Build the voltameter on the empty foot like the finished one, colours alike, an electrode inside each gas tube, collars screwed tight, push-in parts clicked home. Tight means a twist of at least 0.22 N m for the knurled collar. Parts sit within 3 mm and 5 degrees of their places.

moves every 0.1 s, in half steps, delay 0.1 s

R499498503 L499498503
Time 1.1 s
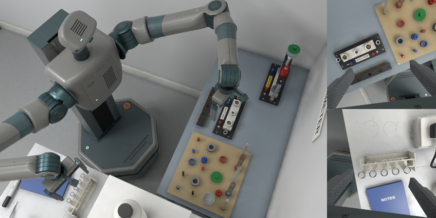C563 R395819329500600500437500422128e310752328 L549822414500600500437500422128e544766498

R499496503 L499496503
R499490503e504488499 L499490503e500492496
R499480503e504478499 L499480503e501482497
R499468503e504466499 L499468503e501472497
R499458503e504458499 L499460503e501462497
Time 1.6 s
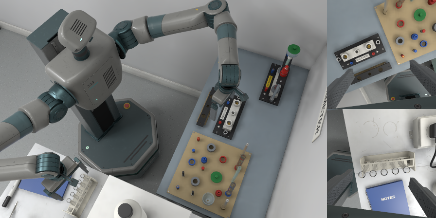C563 R395817329500600500437500422128e310751328 L549820414500600500437500422128e544764498

R499448503e504450500 L499450503e500454496
R499440503e503444503 L499440503e499448496
R499440503e503442503 L499438503e499448496
R499444503e504444500 L499442503e500450496
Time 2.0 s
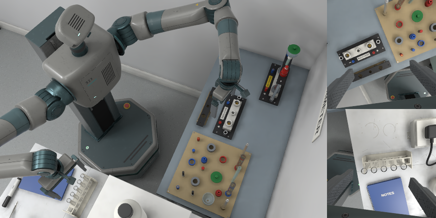C563 R395809329500600500437500422128e310743328 L549813414500600500437500422128e544757498

R499444503e504444499 L499444503e500450496
R499444503e504444499 L501446502e500448496
R499444503e504444499 L501446502e500448496
R499444503e504444499 L499446503e501448497
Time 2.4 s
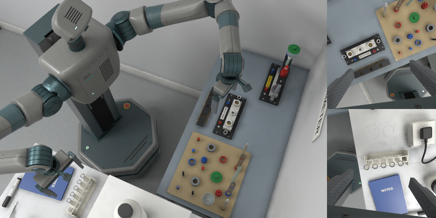C563 R395800329500600500437500422128e310734328 L549803414500600500437500422128e543748498

R499444503e504442499 L499444503e501448497
R499442503e504440499 L499442503e501446497
R499442503e504440500 L499442503e501444497
R499444503e504442499 L499444503e501446497
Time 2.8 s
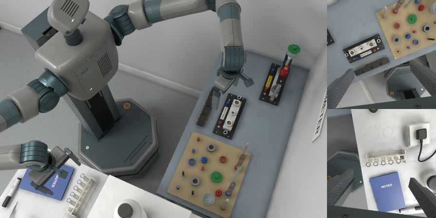C563 R395790329500600500437500422128e310725328 L549793414500600500437500422128e543738498

R499444503e504442499 L499444503e501446497
R499444503e504442499 L499444503e501446497
R499442503e504440500 L499442503e501446497
R499442503e504442500 L499442503e499446498
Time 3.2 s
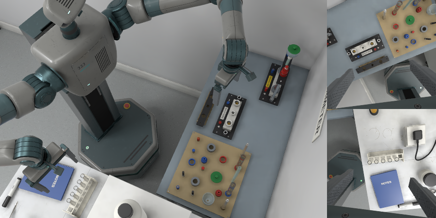C563 R395780329500600500437500422128e310715328 L549784414500600500437500422128e543729498

R499446503e504444499 L499446503e501450497
R499446503e506444498 L499448503e501448497
R499444503e506442498 L499446503e501448497
R499442503e504442499 L500444504e501446497
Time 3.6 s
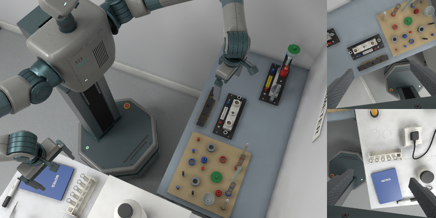C563 R395771329500600500437500422128e310706328 L549774414500600500437500422128e543719498

R500442504e504442499 L500442504e501446497
R500444504e504442499 L499442503e500446496
R500444504e504442499 L499444503e500446496
R499444503e504442500 L499444503e500446496
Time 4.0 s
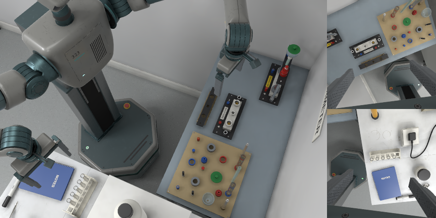C563 R395761329500600500437500422128e310696328 L549765414500600500437500422128e543710498

R499448503e504444499 L499448503e501450497
R499454503e503448497 L499454503e501452497
R499462503e505454496 L499464503e501460497
R499474503e505468496 L499474503e501472497
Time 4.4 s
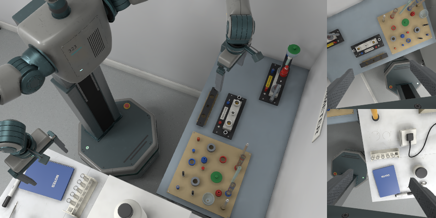C563 R395753329500600500437500422128e310687328 L549756414500600500437500422128e543701498

Re503482497
hold
hold
hold
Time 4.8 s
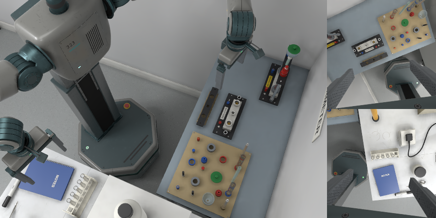C563 R395750329500600500437500422128e310684327 L549753414500600500437500422128e544697498

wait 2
L497500503
L496506501500502500500
R499496503 L495512498
L492516495500504500500e505518485
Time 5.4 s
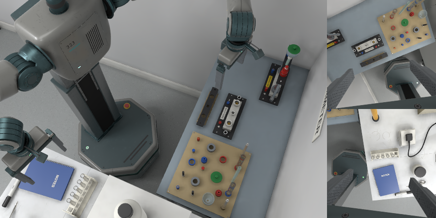C563 R395750329500600500437500422128e310684327 L548754414500600500437500422128e544697498

L489520493500504500500e506522483
L486526492501506502500e506526483
L486532490503506501500e508530480
L483536489503508501500e508534476
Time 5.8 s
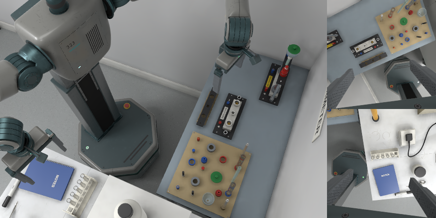C563 R395750329500600500437500422128e310683328 L547758412499600501435500424128e545700496

L480540486501508502500e508538476
L477546485501508502500e508544476
L475552484501508502500e508548476
L472554481501510502500e507550474
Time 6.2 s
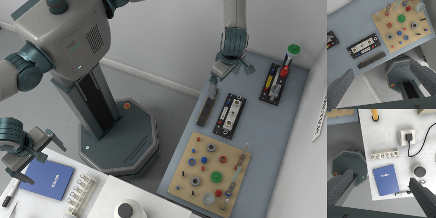C563 R395750329500600500437500422128e310684328 L543765409499600502431501427128e546706493

L467558480501512502500e507560474
L463562480499512503500e506564470
L461566480500512504500e505570473
L456568480498512505500e503574473
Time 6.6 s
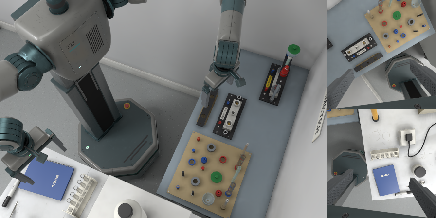C563 R395750329500600500437500422128e310683328 L538776405497600503427500432128e547716488

L452570479498512505500e501576474
Re502496499 L448572481496512506500e498582473
L444572480496512506500e495588474
L441574479495510508500e492596477
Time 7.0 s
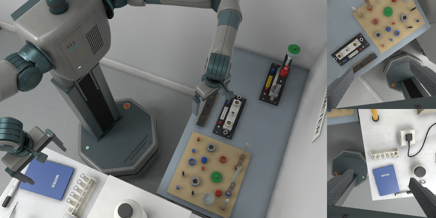C563 R395750329500600500437500422128e310684328 L530788401494600502422497437128e547728484

L437574479495510508500e488598479
L435574481493510509500e483598478
L429572481491510510500e479602484
L426572485491508510500e474606488
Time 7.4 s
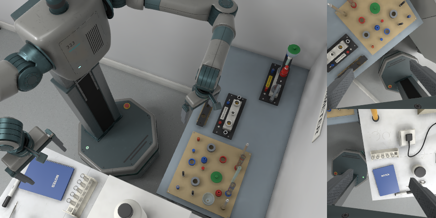C563 R395750329500600500437500422128e310683328 L519801397489599499419491443128e545745480

L424572485489506510500e469610490
L422568486489506510500e465608492
L421566489488504513500e458610496
L419562489488502513500e453612500
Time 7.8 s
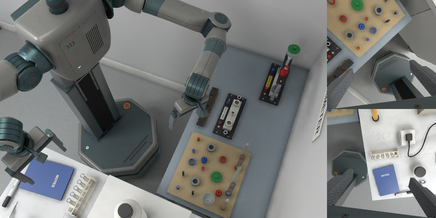C563 R395750329500600500437500422128e310683328 L506814394483598494417482447128e541763479

L420560491488500513500e446612505
L421558493486498514500e441612509
L421554495486496514500e435610514
L423550499486494514500e430608518
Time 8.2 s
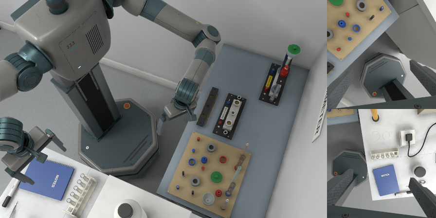C563 R395750329500600500437500422128e310683328 L492824392475596487419472449128e532782479

L423546501487492516500e424604520
L427544504488490515500e420600525
L431542504488488515500e415596529
L434538507488484515500e410590533
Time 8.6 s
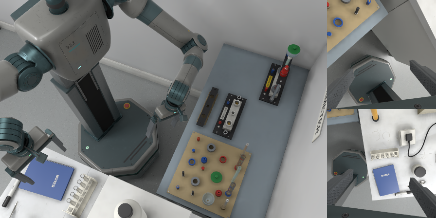C563 R395750329500600500437500422128e310683328 L479832392467592478425461447128e520800483

L440538511490482514500e405586537
L444536516490480514500e401580539
L449534519492480514500e398574542
L453534522494478513500e395568545
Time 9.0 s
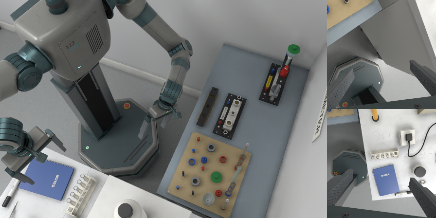C563 R395750329500600500437500422128e310683328 L469839394462587469434451442128e504816490

L457534527496476512500e393560546
L462534531498474511500e392554549
L466534534500474511500e392548549
L470534539500474511500e391540551
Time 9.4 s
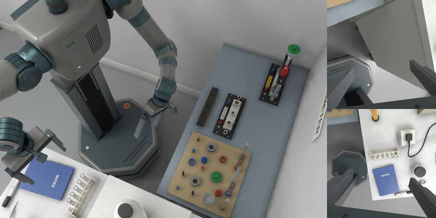C563 R395750329500600500437500422128e310683328 L462845398461584462447445435128e485827498

L473534542501474508500e391534551
L477536547503472508500e392526553
L478536551505472507500e395520550
L480536556507472508500e397514549
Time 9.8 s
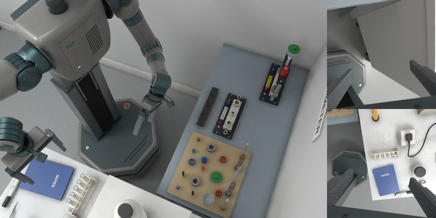C563 R395750329500600500437500422128e310683328 L457851405462582456462443427128e467833508

L484534559509472507500e398508548
L484534561511474507500e402502545
L485534563510474505500e403496544
L485534568512476504500e408494545
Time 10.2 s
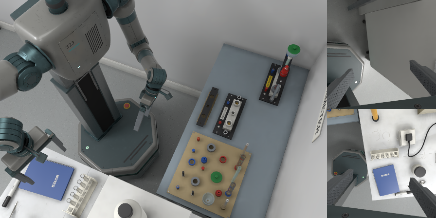C563 R395750329500600500437500422128e310683328 L454858415466582455477446419128e449835517

L485532568512476504500e411490542
L485530569514476503500e417486539
L485528569514478503500e420484538
L487526569513480501500e425482534
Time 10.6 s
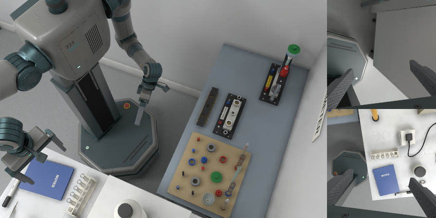C563 R395750329500600500437500422128e310683328 L452863426470585456490452413128e433833525

L487524569513482501500e431482532
L486522567513482501500e436480530
L486520565513484501500e442480528
L486518561513484501500e445478525
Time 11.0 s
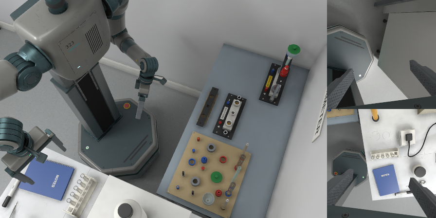C563 R395750329500600500437500422128e311683328 L450867438474588460501459409128e421830531

L489514557511486502500e451478523
L490512553511488500500e456480519
L490512548511490500500e461482516
R500498504 L490510542509490501500e467484514
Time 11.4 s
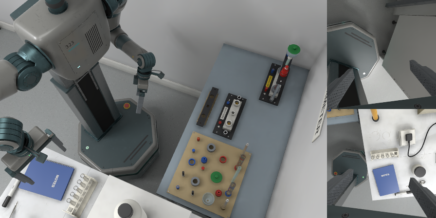C563 R395750329500600500437500422128e311683327 L448870447476590464509465407128e412826536

L492508537509492501500e473486512
L492506531506494500500e478488510
L495504525506496500500e481490507
L496502518e487494505
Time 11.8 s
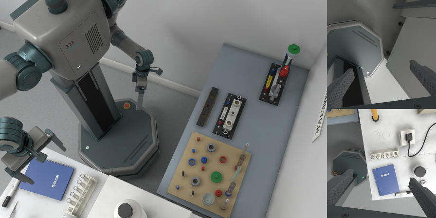C563 R395750329500600500437500422128e311683328 L447872453478592467513470406128e407823538

L498500511
L498500507500498500500
hold
hold
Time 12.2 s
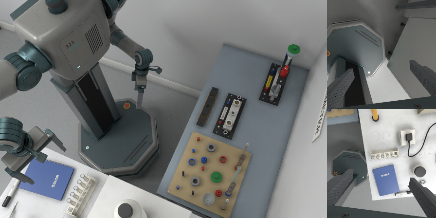C563 R395750329500600500437500422128e311683327 L446872455478592468514471405128e405822539

hold
hold
hold
L500498504
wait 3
L501500502 B500501500
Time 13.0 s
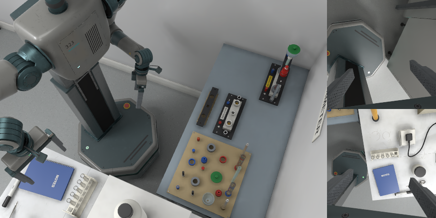C563 R395750329500600500437500422128e311683327 L446872455478592468515471406128e405822539

B502507503
B506517509
B509528515
B512538520
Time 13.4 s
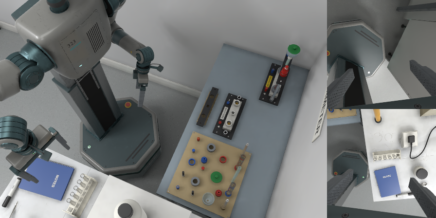C563 R400750331501600501439501421128e315682329 L450871458479592468516471406128e407822541

B515548524
B517555528
B518559531
B518560532
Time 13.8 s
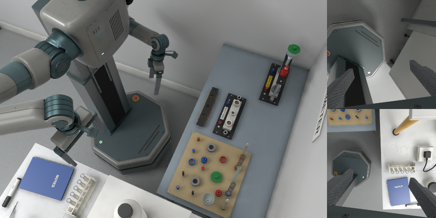C563 R431750347500600500445500416128e343682336 L470872477481592466524471407128e419822555

B518561532
B517559531
B517555529
B515549526
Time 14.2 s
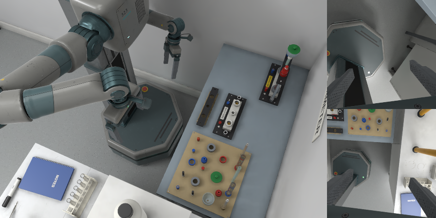C563 R465750367500600500453500412128e378683347 L491872500485592464533471410128e433822573

B513542522
B510533517
B507522511
B503510505
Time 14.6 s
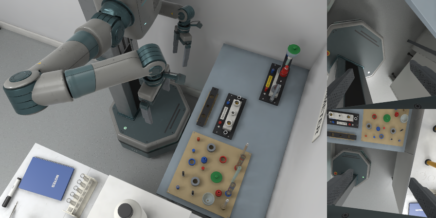C563 R486749383500600500459500409128e402683358 L503872517487592463538470412128e441822587

hold
hold
hold
hold
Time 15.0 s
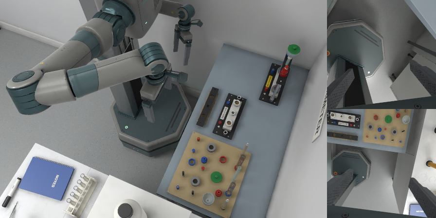C563 R486750382500600500459500409128e405683360 L503872517487592464538471412128e442822589

hold
hold
hold
hold
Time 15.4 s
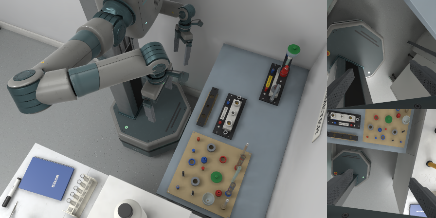C563 R487750383500600500459500409128e405682360 L504872518487592463538471412128e442822589

hold
R498498504
R503500512502502500500
R506504520508504497500
